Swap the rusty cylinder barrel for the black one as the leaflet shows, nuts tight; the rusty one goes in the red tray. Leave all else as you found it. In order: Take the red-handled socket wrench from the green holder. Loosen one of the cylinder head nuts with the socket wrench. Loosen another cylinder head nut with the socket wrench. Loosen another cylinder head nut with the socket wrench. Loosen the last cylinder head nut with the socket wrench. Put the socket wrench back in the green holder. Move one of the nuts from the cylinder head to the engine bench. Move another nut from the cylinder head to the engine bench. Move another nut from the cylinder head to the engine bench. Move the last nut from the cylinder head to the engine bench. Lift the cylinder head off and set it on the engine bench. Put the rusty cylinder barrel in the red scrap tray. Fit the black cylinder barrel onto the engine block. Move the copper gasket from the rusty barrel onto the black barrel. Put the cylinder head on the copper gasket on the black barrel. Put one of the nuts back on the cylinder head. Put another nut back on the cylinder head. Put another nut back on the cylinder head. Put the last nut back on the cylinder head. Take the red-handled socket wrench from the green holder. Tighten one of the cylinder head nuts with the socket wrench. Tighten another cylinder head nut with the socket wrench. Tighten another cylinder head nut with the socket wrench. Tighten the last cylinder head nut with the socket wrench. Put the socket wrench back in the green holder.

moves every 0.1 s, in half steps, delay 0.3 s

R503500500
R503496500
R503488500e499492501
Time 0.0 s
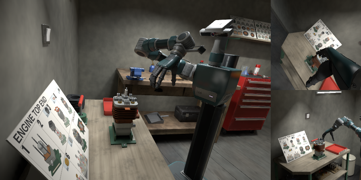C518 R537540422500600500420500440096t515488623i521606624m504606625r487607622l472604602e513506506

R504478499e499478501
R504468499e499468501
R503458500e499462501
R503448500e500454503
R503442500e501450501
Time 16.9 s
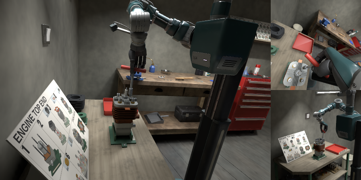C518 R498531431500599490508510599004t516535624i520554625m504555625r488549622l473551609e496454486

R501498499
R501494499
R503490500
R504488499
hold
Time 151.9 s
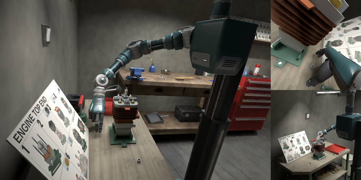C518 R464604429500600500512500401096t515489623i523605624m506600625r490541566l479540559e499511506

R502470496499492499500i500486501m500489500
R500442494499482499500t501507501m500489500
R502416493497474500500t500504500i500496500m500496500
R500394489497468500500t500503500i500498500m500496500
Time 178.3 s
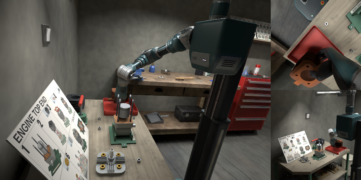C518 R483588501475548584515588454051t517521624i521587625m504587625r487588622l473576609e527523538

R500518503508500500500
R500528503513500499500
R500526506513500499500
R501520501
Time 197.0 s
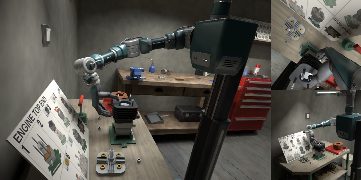C518 R479572418587544520457590491072t515503624i521591625m504590625r487591622l472592608e494506476

R497488497
hold
hold
hold
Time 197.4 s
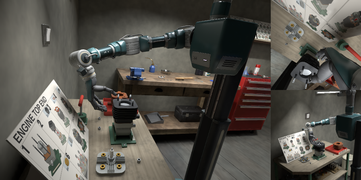C518 R475566417587544520457590491072t515503624i521591625m504590625r487591622l472592608e493504475

hold
R501500499
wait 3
Ri500501500m500499500
Rt500496500i499504500m500488498r500493499l500499500
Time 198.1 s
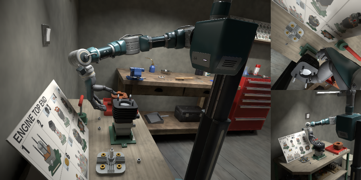C518 R475566417587544520457590491072t515503624i521591625m504590625r487591622l472592608e493504474

Rt500491500i497510500m501469483r501469490l503481503
Rt500487499i495513498m502457461r502452466l506456491
Rt500489499i496510498m502469456r503460451l507449465
Rt500493499m501486469r502481460l504469451
Rm501497487r501497482l500493464
Rm500499495r500500496l500502484
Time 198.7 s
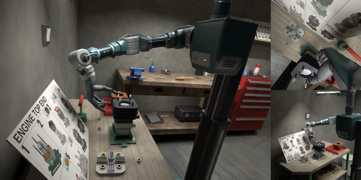C518 R475566417587544520457590491069t515492624i517602625m505550597r489549599l477558606e493504474

Rr500500498
R500500506t500505502i499495502r500500496l500500498
R495502518500500506500t500511502i499489502
R486506544497500514500t500511501i500489501l500500499
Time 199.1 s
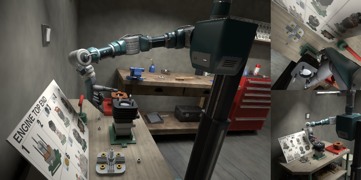C518 R475566417587544520457590491072t515488623i516606624m506544575r490540570l479539561e493504474

R476508570495502521500t500511500i500488498
R471508591494502525500t500509495i500489491
R473506598494502528500t499510489i500487484
R479506603494502528500t500512483i501489485
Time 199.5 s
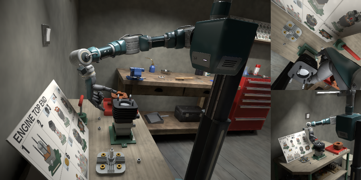C518 R472567423584550520451587489055t515499625i515594625m506543574r490540567l478539560e493503484

R487504604494502528500t501510486i502490491
R494502606494502528500t502511492i501497497
R499500606494500528500t500503497i500497499
R505498606495500527500t500504499i500497500
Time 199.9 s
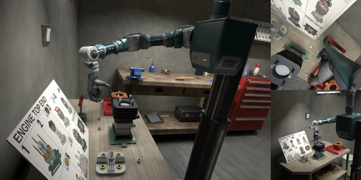C518 R466569444573567516435575487032t516513611i516577609m506543574r490540567l479539560e497500508

R508498606497502525500t499501499i500497499r500501499
R508496606497502525500t500507498i501492497m500500497r500500498l500501498
R511496606497502525500t501502500i500499500m501500500r500501500l501500500e575476586
R512498608494502525500t501503500i501495500m500500499r500500499l500500499
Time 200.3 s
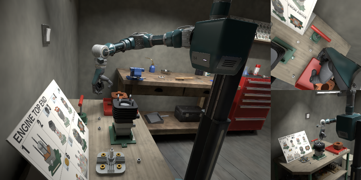C518 R464570464560579512422561484024t516520606i517573607m506543574r490540567l479539560e505497526

R513502606494502525500t500498501i499503502m500500502r500500501l500500501
R520510605495500527500
R526516602497500528500i499504501
R533528598495502530500
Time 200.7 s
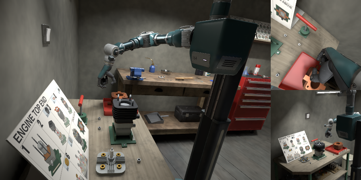C518 R465570490542590508411543484016t517524606i517568607m506543573r490540565l479539559e526492548

R539538593495502530500
R546546586495502530500
R549550577495502530500
R545546559495502524500
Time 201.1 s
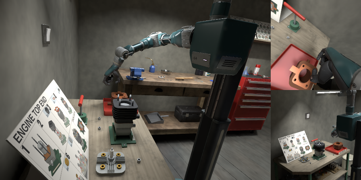C518 R469575511523597505404523483020t516522606i517571608m506543574r490540566l479539559e546489559

R533534537497502517500
R519520520498500510500
hold
hold
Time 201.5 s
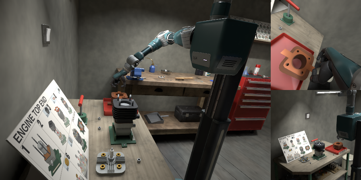C518 R478585526505600501401505484020t516522606i517572608m506543574r490540566l479539559e557485563

hold
hold
hold
hold
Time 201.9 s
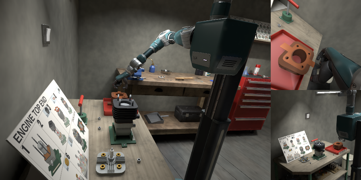C518 R479587528502600501401502484020t516522606i517572608m506543574r490540566l479539559e557485563

R502498496
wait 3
R500508500
R499516501500500503500
R497520500
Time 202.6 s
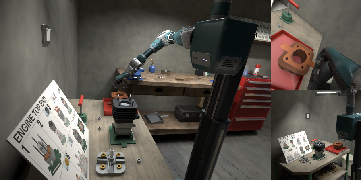C518 R479587528502600501401502484020t516522606i517572608m506543574r490540566l479539559e557485563

R499520501499500501500
R500520500499500501500
R501518499
hold
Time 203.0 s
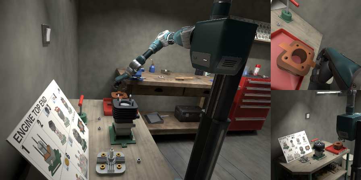C518 R477590528501600500401501484020t516522606i517572608m506543574r490540566l479539559e555487562

hold
hold
Rt501505500i501495500
hold
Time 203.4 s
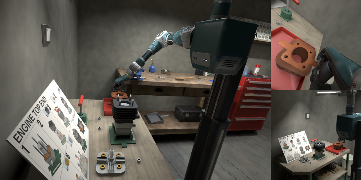C518 R477593528500600500401500484020t516522606i517572608m506543574r490540566l479539559e553488562

Ri501495500
Ri500495500
Rt500501500i500495500
Rt500502500i500495500
Rt500503500i501495500
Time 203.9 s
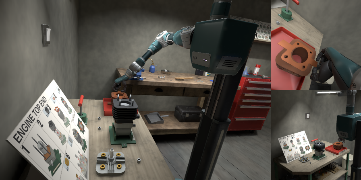C518 R477593528500600500401500484012t517527606i518566608m506543574r490540566l479539559e553488562

Rt500504500i501495500
Rt500501499i500498498m500500499r500500499
Rt500503498i500496497m500500498r500500498l500500498
Rm500500497r500500497
Rt501504499i501495499m500500497r500500497l500500497
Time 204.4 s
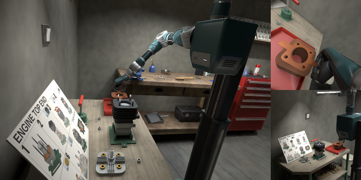C518 R477593528500600500401500484008t517529607i518561609m506543574r490540566l479539559e553487562

Rm500500497
Rr500501498
hold
R501498499
R501490499
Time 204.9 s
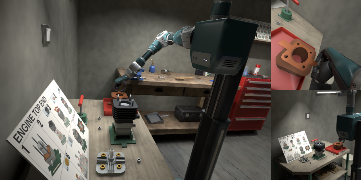C518 R477592528500600500401500484007t517530607i518561608m506543571r490540563l478539556e554487562

R501478499
R501466499
R503464497
R503470497t500504497i501494497m500500498r500500499l501501499
